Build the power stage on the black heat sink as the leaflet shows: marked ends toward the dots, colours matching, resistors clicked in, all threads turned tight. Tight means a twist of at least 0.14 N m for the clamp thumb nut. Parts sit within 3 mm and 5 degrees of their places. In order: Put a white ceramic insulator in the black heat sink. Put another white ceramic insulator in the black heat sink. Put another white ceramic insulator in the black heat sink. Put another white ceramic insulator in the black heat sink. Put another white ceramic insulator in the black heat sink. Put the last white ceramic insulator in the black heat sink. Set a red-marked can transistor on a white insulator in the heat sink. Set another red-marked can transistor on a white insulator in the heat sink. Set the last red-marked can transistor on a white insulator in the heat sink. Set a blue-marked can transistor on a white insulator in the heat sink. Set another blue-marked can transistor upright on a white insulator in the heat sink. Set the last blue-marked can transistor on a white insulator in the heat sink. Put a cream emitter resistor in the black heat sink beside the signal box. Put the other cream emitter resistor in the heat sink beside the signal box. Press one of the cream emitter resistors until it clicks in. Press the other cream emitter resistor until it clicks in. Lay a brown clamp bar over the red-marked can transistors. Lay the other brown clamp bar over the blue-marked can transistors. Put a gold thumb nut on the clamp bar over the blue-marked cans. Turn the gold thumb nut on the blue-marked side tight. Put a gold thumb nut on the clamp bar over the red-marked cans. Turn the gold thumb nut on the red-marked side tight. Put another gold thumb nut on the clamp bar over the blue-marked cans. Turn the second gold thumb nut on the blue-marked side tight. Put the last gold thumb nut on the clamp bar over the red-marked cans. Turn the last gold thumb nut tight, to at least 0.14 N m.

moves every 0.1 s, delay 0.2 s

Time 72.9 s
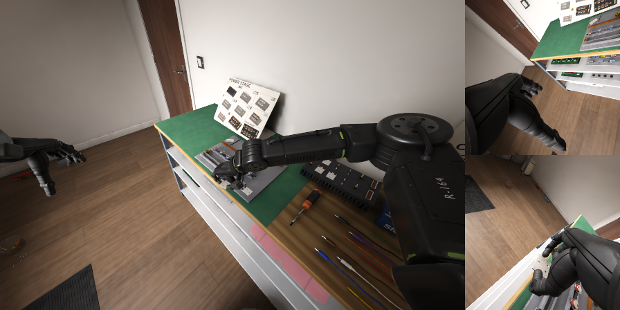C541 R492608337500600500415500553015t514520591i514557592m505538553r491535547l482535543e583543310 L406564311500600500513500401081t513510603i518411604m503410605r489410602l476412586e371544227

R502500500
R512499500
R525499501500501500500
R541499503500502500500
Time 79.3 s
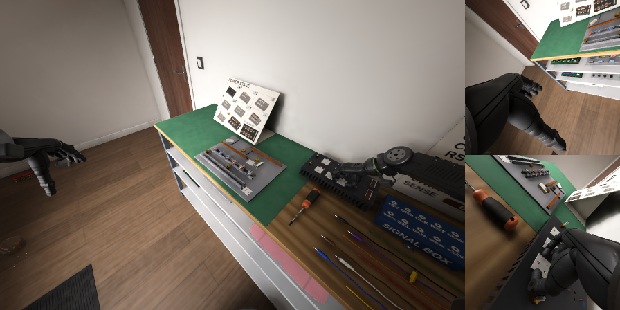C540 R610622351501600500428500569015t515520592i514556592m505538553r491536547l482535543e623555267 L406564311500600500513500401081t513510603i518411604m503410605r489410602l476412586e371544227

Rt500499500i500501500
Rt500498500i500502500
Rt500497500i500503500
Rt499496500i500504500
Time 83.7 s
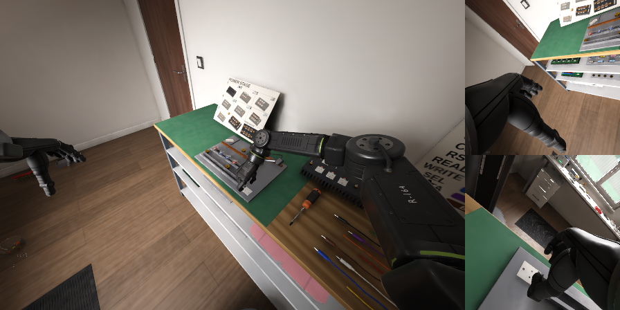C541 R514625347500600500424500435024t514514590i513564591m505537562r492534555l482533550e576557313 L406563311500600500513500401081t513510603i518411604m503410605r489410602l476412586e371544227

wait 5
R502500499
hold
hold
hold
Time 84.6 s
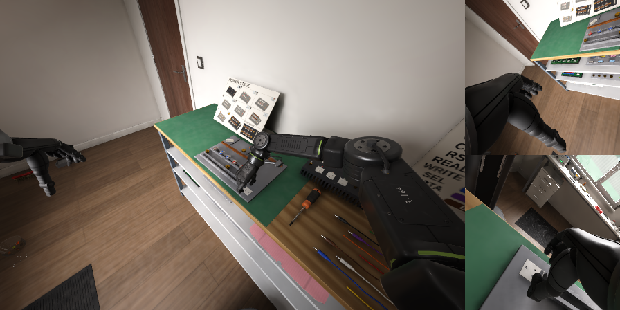C541 R514626347500600500424500435024t514514590i513564591m505537562r492534555l482533550e577558313 L406564311500600500513500401081t513510603i518411604m503410605r489410602l476412586e371544227

R505500499500499500500
R508502499500497500500
R507506499
R504510499
R502513499
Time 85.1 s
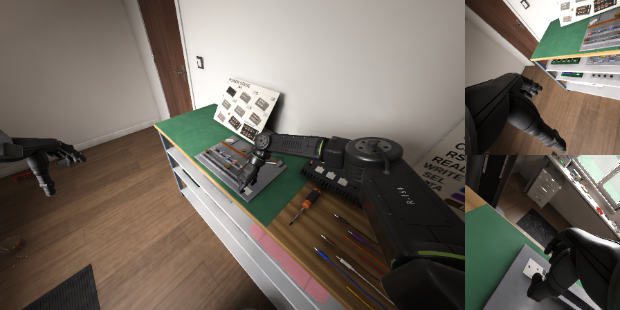C541 R516627347500600500426500433024t514514590i513564591m505537562r492534555l482533550e577558313 L406564311500600500513500401081t513510603i518411604m503410605r489410602l476412586e371544227

R501514499
R501512499
R501509499
hold
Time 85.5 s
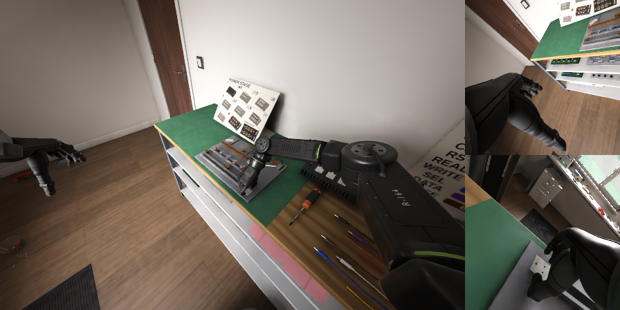C541 R516631347500600500426500433024t514514590i513564591m505537562r492534555l482533550e576561313 L406564311500600500513500401081t513510603i518411604m503410605r489410602l476412586e371544227

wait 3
Ri500501501
hold
Rt500502500i500498501
Rt500505500i500495501
R501501499
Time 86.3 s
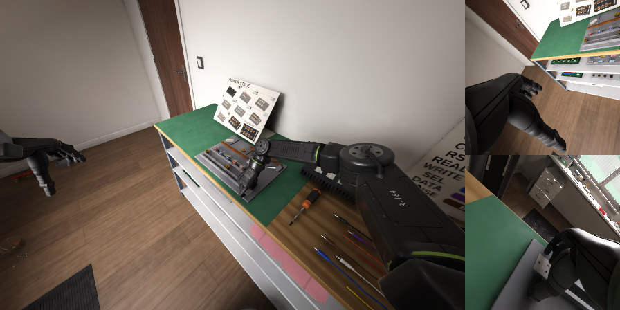C541 R516633347500600500426500433023t514514590i514564591m505537562r492534555l482533550e576562313 L406564311500600500513500401081t513510603i518411604m503410605r489410602l476412586e371544227

Ri500495500
Rt501502500i501495500
Rt501502500i501495500
Rt500502500i500496501
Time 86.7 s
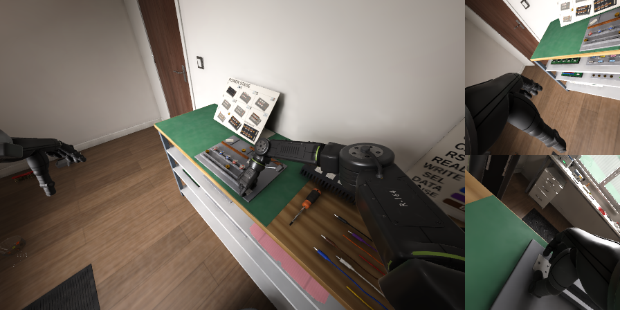C541 R516633347500600500426500433016t514519590i514558591m505537562r492534555l482533550e576562313 L406564311500600500513500401081t513510603i518411604m503410605r489410602l476412586e371544227

Rt500500499i500499500
Rt500504499i500497499m500500498r500500498l500500498
Rt500506498i501496498m500500497l501500498
Rr500500497
Rt500506498i501493498m500500497l501500498
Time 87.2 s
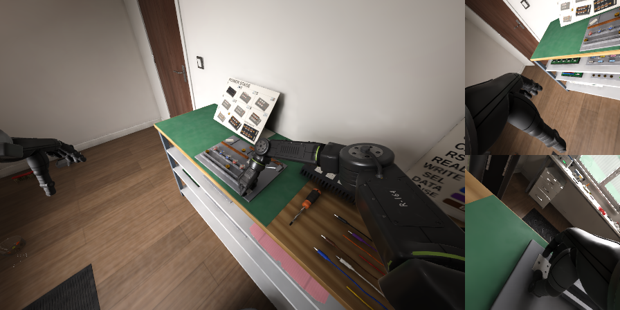C541 R516633347500600500426500433015t514519591i514557591m505537561r492534554l482533549e576562313 L406564311500600500513500401081t513510603i518411604m503410605r489410602l476412586e371544227

Rr500500498
Rm500500497r500500498l500500498
hold
Rm500500497r500500498l500500498
hold
Rm500500498r500500498l500501498
hold
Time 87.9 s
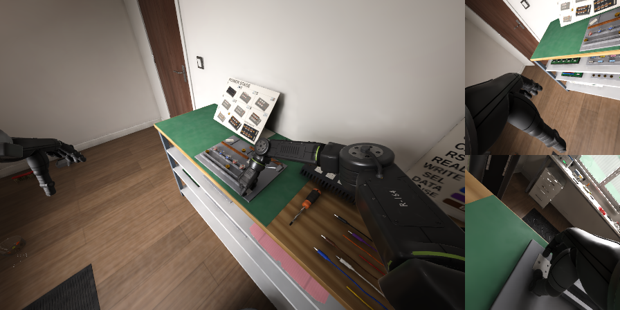C541 R516633347500600500426500433015t514520591i514557591m505537555r492533550l482533545e576562313 L406564311500600500513500401081t513510603i518411604m503410605r489410602l476412586e371544227

Rm500501498r500501498l500501498
hold
hold
hold
Rr500501499l500501500
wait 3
Rr499501500
hold
hold
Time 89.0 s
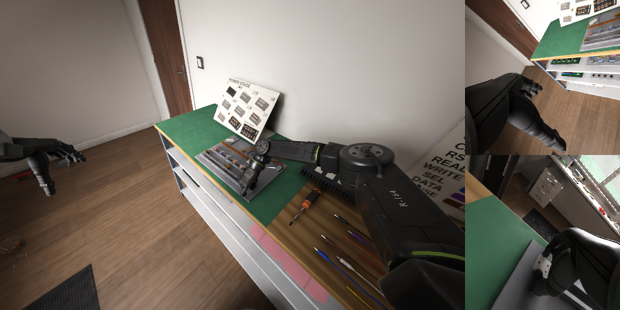C541 R516633347500600500426500433015t514520591i514557591m505538553r491536547l482535543e576562313 L406564311500600500513500401081t513510603i518411604m503410605r489410602l476412586e371544227

R501497499
R501492499
R501483499e501488501
R501474499
R502461499500501500500
R505450500500502501500
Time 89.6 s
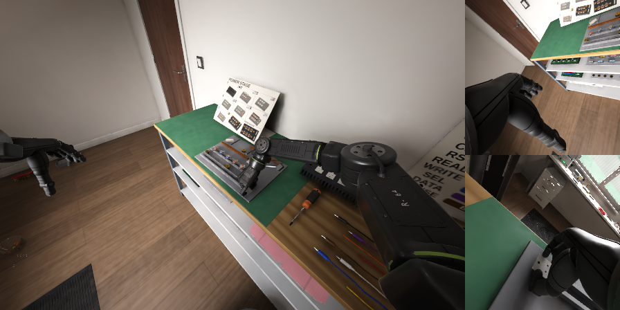C541 R516630347500600500426501433015t514520591i514557592m505538553r491536547l482535543e577559312 L406564311500600500513500401081t513510603i518411604m503410605r489410602l476412586e371544226

R517449501500507501500e521474492
R534456504499513500500
R548470506499519500500
R556484507499522500500
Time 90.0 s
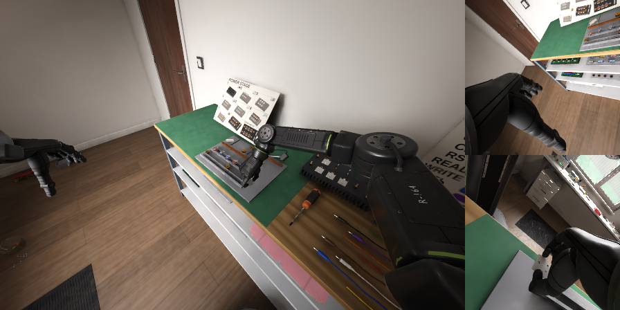C541 R519614348500600501423500436015t514520591i514557592m505538553r491536547l482535543e584551310 L406564311500600500513500401081t513510603i518411604m503410605r489410602l476412586e371544227

R559494507500523500500e540498475
R559499507500524500500e537499474
R559500508500524500500e534500473
R558499508500524500500e530500474
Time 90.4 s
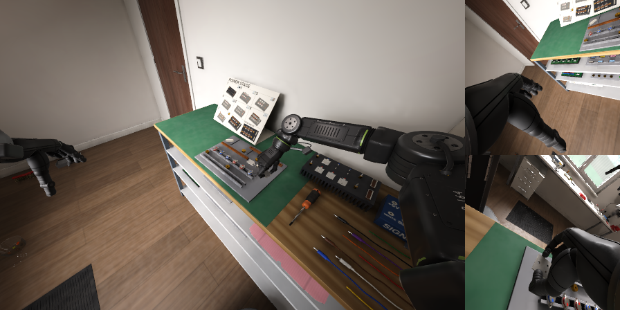C541 R537609350500600500409500458015t514520591i514557592m505538553r491536547l482535543e598549301 L406564311500600500513500401081t513510603i518411604m503410605r489410602l476412586e370544227

R559499508500524500500e527502475
R559499507500524500500e525501474
R559500508500524500500
R558500508500524500500
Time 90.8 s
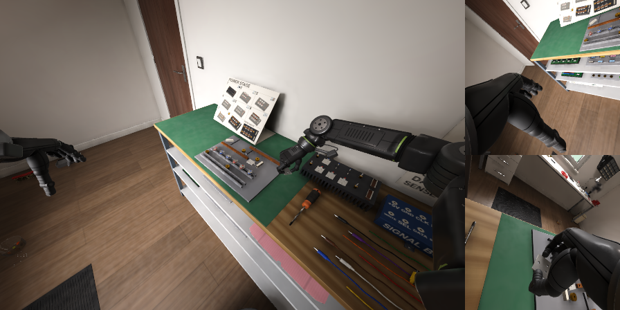C541 R557608353500600500401500485015t514520591i514557592m505538553r491536547l482535543e608549292 L406563311500600500513500401081t513510603i518411604m503410605r489410602l476412586e370544227

R558500507500524499500
R558500507500524499500
R559499507500524499500
R559499508500524500500e509502485
